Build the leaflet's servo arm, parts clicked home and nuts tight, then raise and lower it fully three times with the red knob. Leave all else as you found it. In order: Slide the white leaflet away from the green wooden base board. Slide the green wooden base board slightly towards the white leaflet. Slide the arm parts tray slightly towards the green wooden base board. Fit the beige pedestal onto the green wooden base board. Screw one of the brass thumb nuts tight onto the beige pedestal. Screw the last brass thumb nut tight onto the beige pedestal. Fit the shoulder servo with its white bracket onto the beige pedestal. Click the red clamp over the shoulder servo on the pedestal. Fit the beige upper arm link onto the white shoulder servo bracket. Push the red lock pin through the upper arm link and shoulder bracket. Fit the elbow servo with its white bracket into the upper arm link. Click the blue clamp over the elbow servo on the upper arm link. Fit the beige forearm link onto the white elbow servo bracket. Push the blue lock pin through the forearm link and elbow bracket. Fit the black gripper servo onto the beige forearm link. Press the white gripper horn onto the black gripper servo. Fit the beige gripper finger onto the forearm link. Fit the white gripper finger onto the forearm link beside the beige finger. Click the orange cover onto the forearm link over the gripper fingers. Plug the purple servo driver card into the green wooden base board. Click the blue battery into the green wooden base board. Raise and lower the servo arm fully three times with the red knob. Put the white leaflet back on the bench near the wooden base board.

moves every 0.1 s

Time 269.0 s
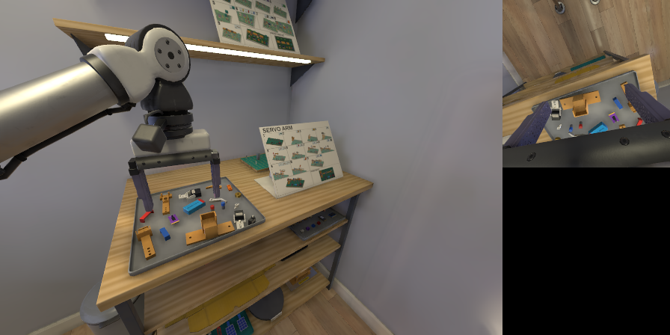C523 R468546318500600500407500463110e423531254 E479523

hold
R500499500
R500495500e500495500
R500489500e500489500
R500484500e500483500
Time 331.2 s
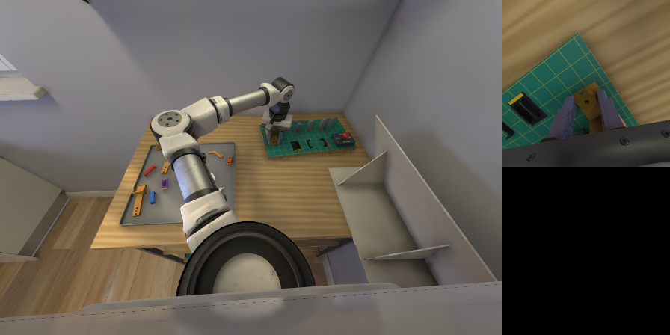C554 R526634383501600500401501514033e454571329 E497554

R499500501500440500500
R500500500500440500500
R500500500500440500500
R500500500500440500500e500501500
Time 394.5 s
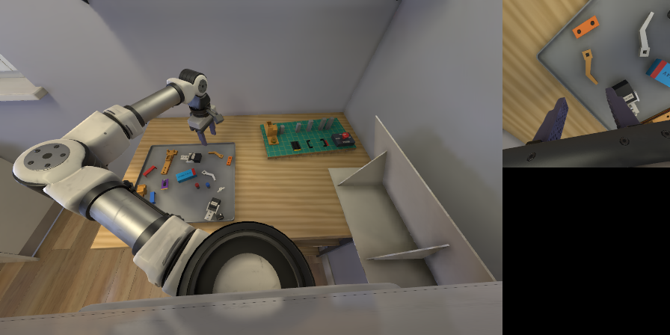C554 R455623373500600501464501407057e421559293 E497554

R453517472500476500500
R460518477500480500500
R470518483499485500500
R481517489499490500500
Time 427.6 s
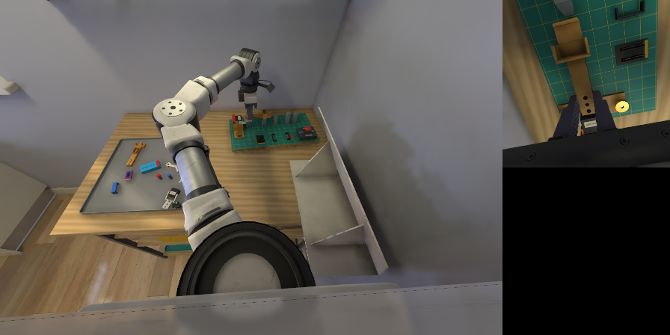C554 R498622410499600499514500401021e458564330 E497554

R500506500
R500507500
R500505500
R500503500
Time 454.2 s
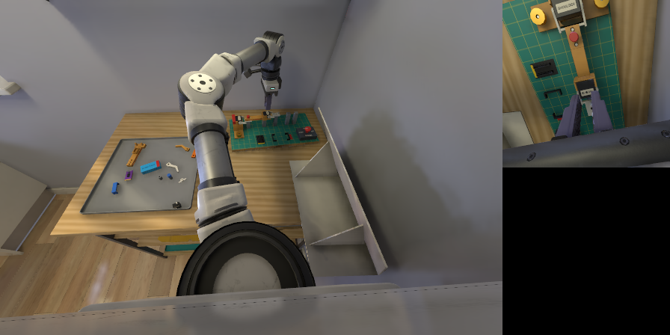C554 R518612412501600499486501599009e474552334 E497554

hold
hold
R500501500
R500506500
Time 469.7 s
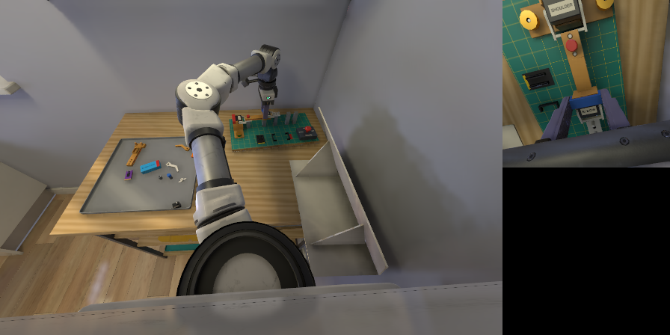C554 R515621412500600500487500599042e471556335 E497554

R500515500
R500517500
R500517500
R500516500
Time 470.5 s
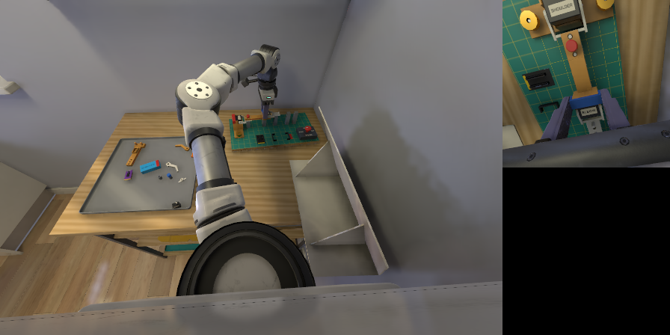C554 R515620412500600499487501599042e471556334 E497554

hold
hold
hold
R500501500
R501504500
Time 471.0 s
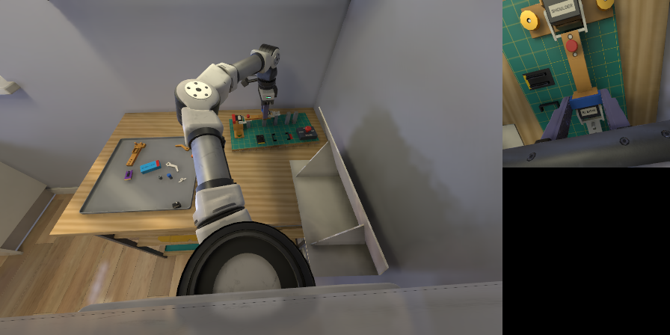C554 R515620412500600499487501599042e471556334 E497554

hold
hold
R500503500500500500510
R500503500500500500509
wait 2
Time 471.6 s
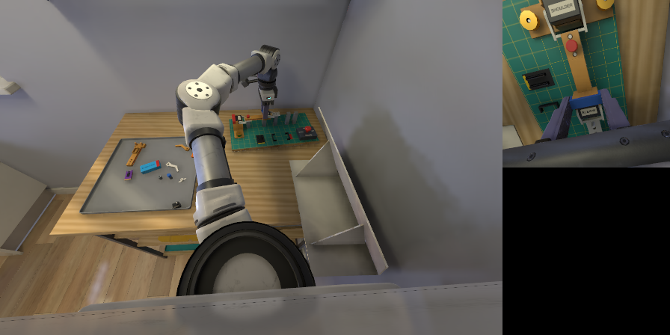C554 R515621412500600499487500599045e471556335 E497554

hold
R500500500
R500498500
R500493500
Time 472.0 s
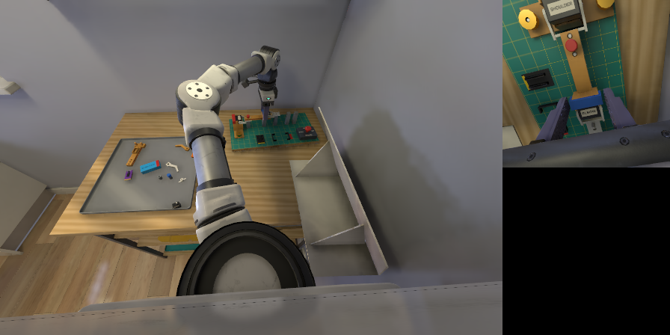C554 R515621412500600499487500599051e471556334 E497554

R499486500
R491478497500503500500
R480474493500507500500
R462480486500513500500
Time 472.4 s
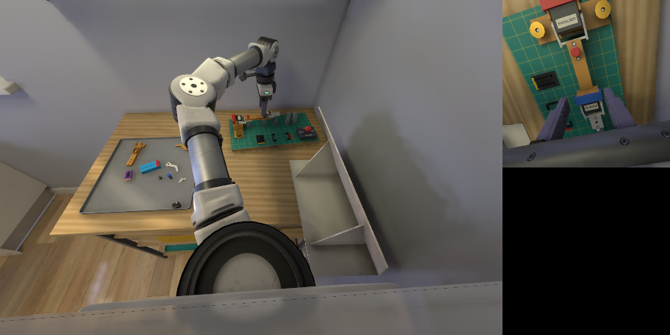C554 R511614411500600500491500600051e468552332 E497554

R447488480500518500500
R438497477499521500500
R437501477499522500500
R438504477499522500500
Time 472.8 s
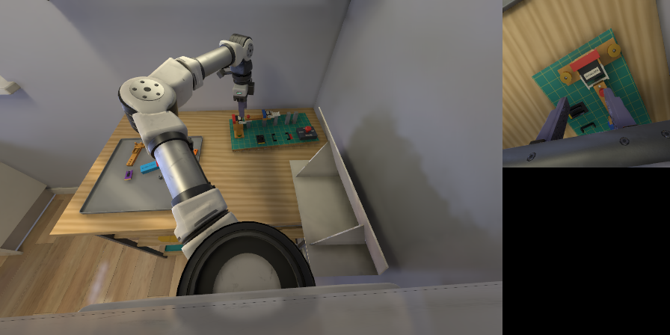C554 R489611402500600500519500598051e450549322 E497554

R437505477500522500500
R437508476500522500500
R437510476499522500500
R438511477499522500500
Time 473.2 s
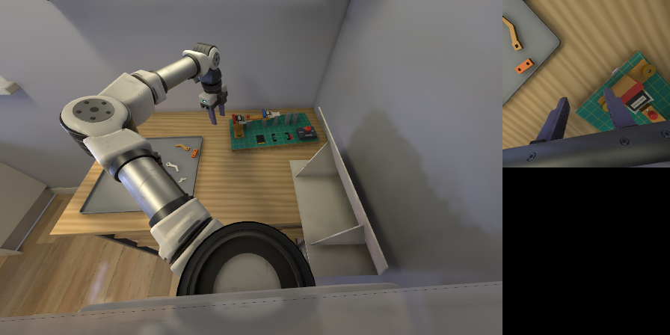C554 R463614392500600500548500587051e434550308 E497554

R438511477499522500500e472511468
R438511477500522500500e474513468
R438510476500522500500
R438510477500521500500
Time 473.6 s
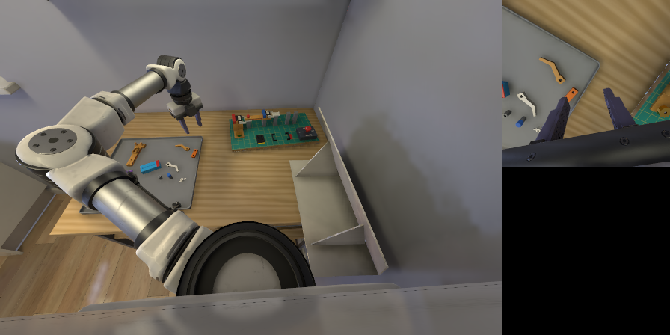C554 R438618383500600500573500568051e423555295 E497554

R438510477499521500500
R438511477499522500500
R438511476500522500500
R438511476500522500500
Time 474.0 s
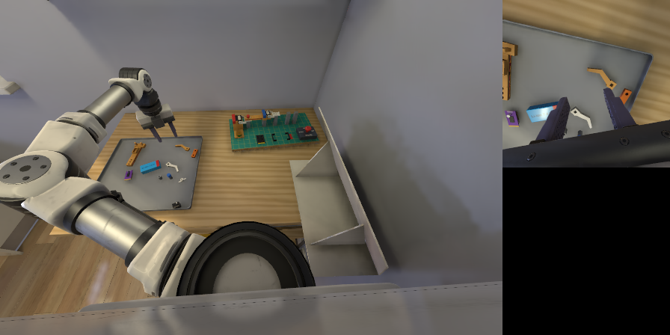C554 R413622374501600500590499543051e417559284 E497554

R438511476500522501500
R439513477500522501500
R441516478500521500500
R448518481500518500500
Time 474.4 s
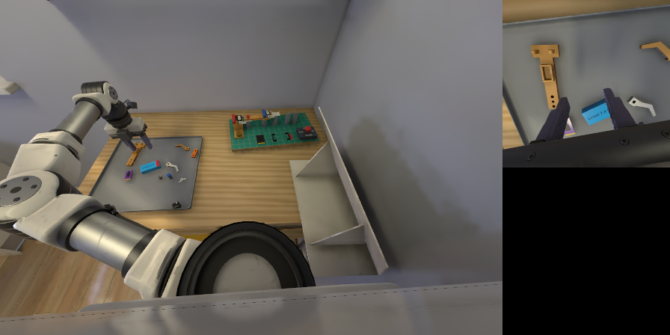C554 R388627364501600500599499514051e414564279 E497554

R458519484500515500500
R471518489500511501500
R483515493500506501500
R492509497500503501500
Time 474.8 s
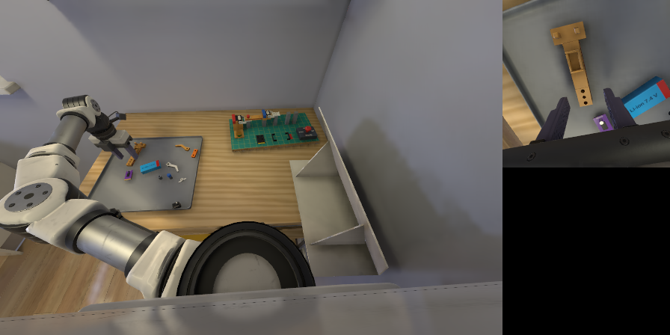C554 R375635359501600500600499498051e414569279 E497554

hold
hold
hold
R500505501500499500482
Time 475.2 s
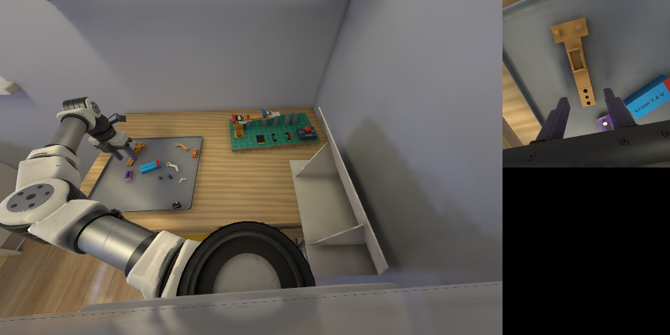C554 R374636359500600500600500497051e414570279 E497554

R500510501
R500513500
R500512500
R500507500
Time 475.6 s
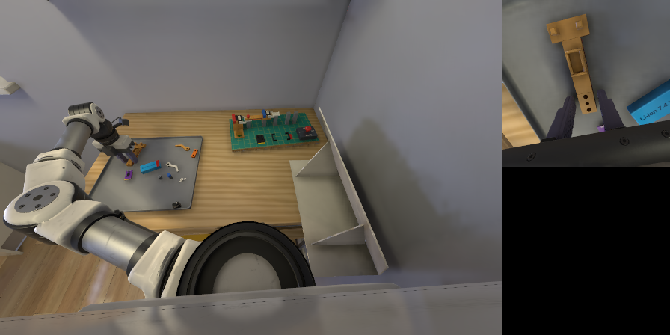C554 R374640359501600500600499498033e414572279 E497554

hold
R500500500
hold
hold
hold
R500500500500500500467
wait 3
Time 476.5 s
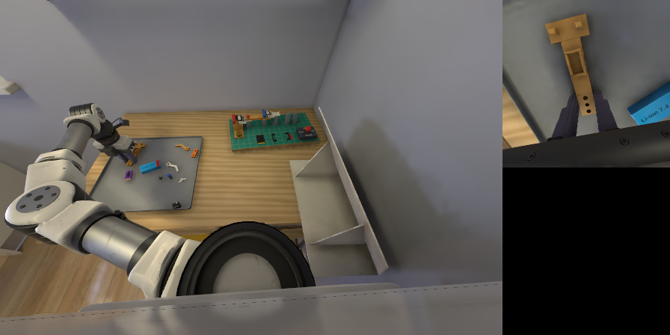C554 R374641359500600500600500498022e414572279 E497554

hold
hold
R501496500
R502490500500501500500
R508483503500503500500
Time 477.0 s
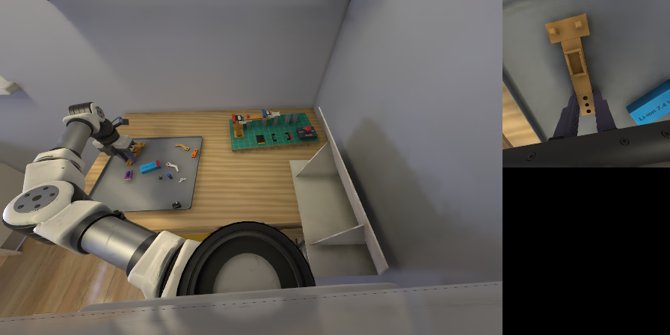C554 R375639359500600500600500498021e414571279 E497554

R520478508500505500500
R536476513500509500500
R549476517500513500500
R557478520500515499500
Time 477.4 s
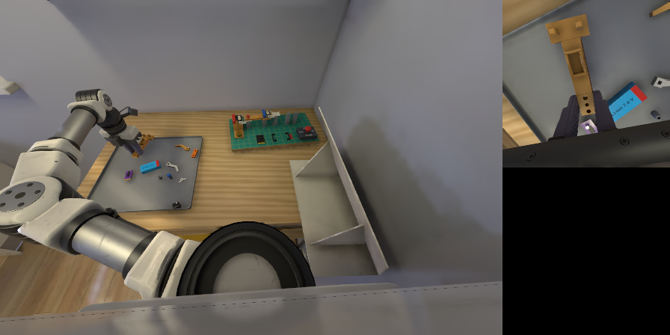C554 R387630364500600500599500486021e414565278 E497554

R561480522500515499500
R562483523500516499500
R562484522500516500500
R562485522500516500500
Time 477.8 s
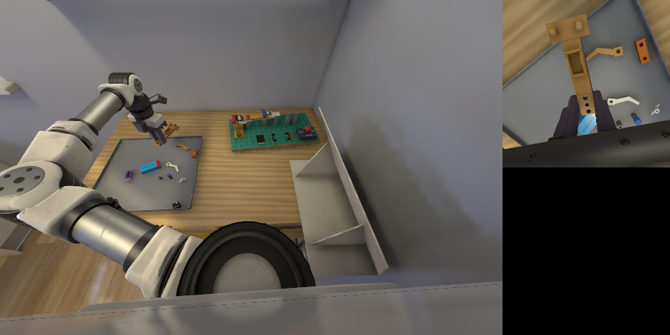C554 R412622373500600500593500464021e416561283 E497554

R562485522500516500500
R562485522500516499500
R562485522500516499500
R562485522500516500500
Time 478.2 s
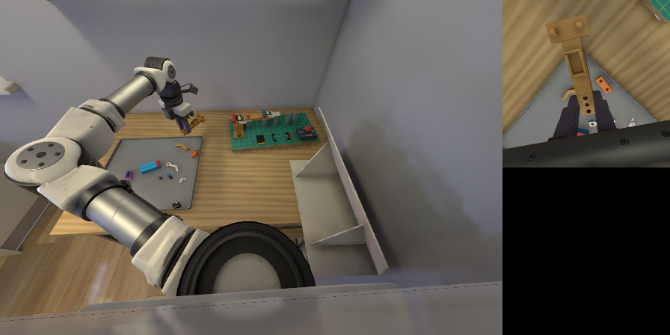C554 R437616381500600500583500444021e422557293 E497554

R562485522500516500500
R563486522500516500500
R563489522500516500500
R563492523500516500500
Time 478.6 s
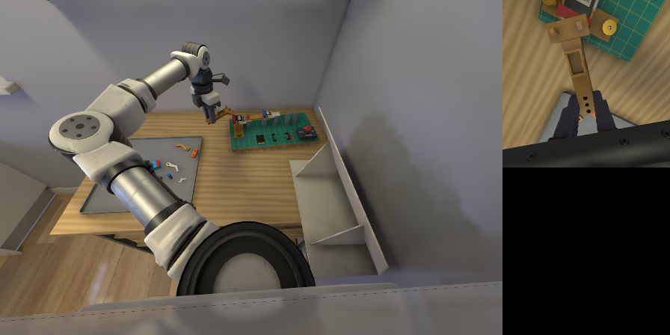C554 R463611390500600499568500427021e432554307 E497554

R563493523500516499500
R563494522500516499500
R563496522500516500500
R564498522501516500500
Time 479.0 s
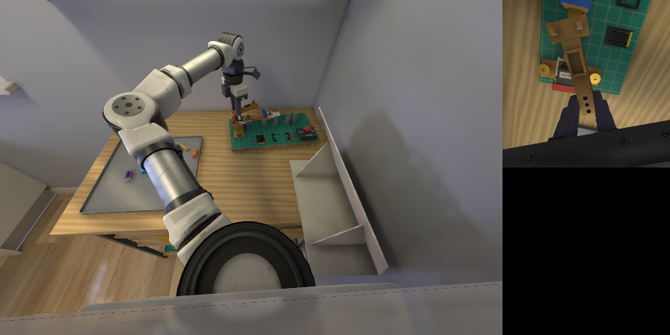C554 R488608400500600499550499413021e447554321 E497554

R564499522501516500500
R563501522501517500500
R563505522500517500500
R558510520500515500500
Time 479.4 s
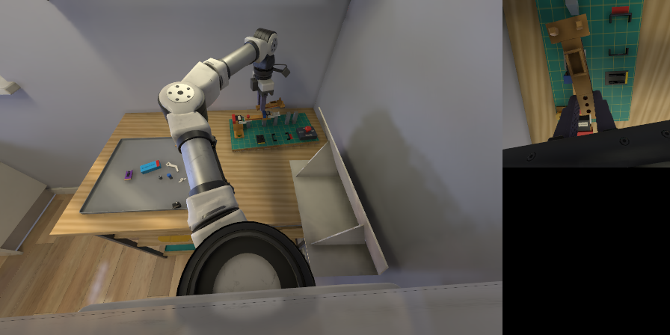C554 R514609409500600499528499404021e467556333 E497554

R549514517501512500500
R535517513501509500500
R521518508501506500500
R510514504
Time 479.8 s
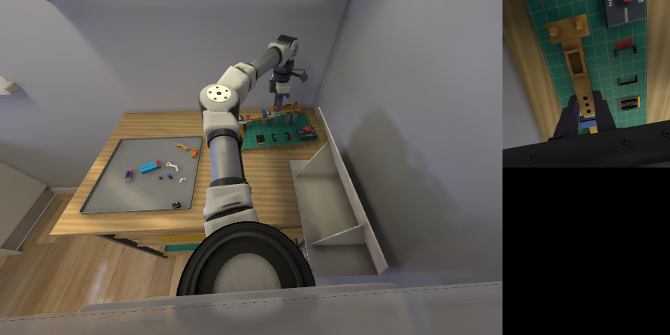C554 R530615414499600499515499401021e483561338 E497554

hold
hold
hold
R500500500
R500501500
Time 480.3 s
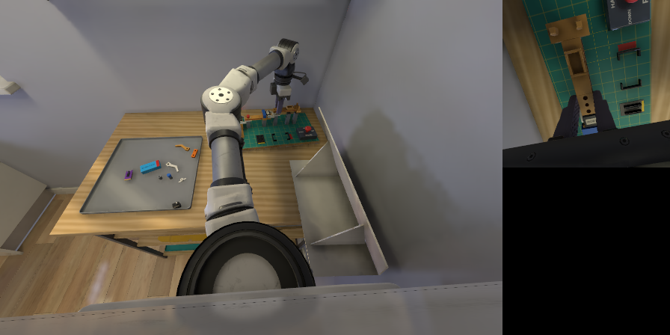C554 R531617414500600500514500401021e483561339 E497554

R500502500499499500500
R499502500
R500503500
R499503500
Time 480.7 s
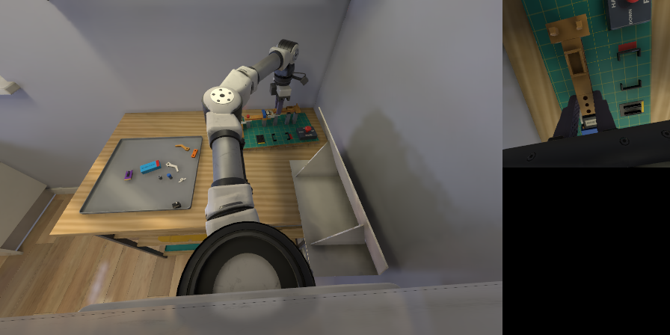C554 R530618414500600499515499401021e483562339 E497554

R500504500
R500505500
R500507500
R500507500
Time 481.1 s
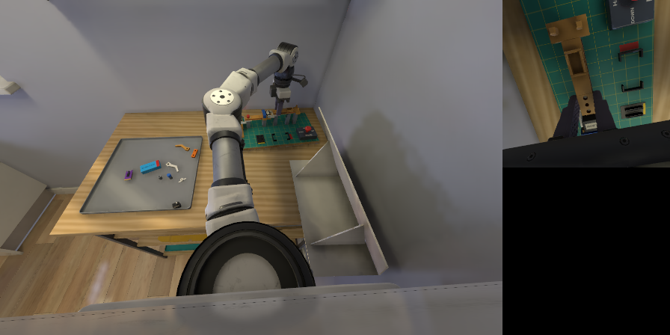C554 R531620414499600499515499401021e483563339 E497554

hold
hold
R500509500499500499500
R500514500500500498500
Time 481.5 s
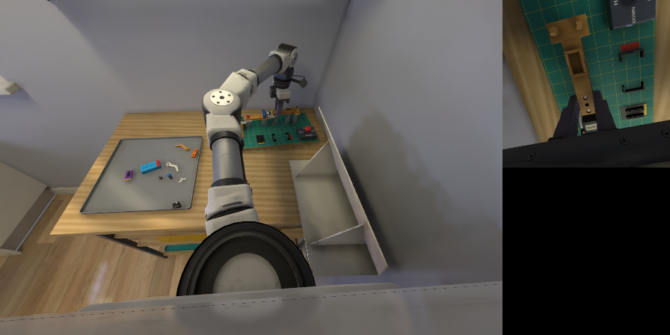C554 R531620415500600499515499401021e483563339 E497554

R500518500
R500520501
R500520501
R500518501
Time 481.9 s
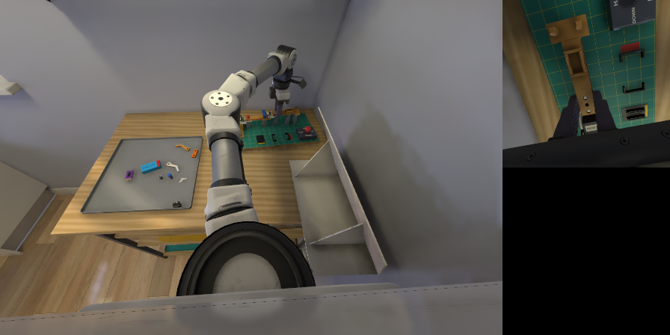C554 R531621415501600500515500401021e482564340 E497554

R500511501
R500503501498499501500
R500498500
R500496500
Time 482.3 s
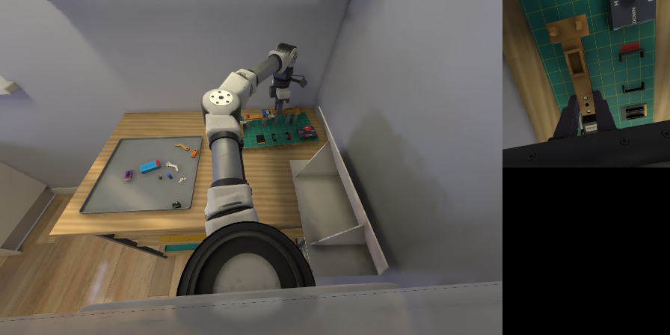C554 R530620414501600499515499401021e483563339 E497554

R500495500500500501500
hold
hold
hold
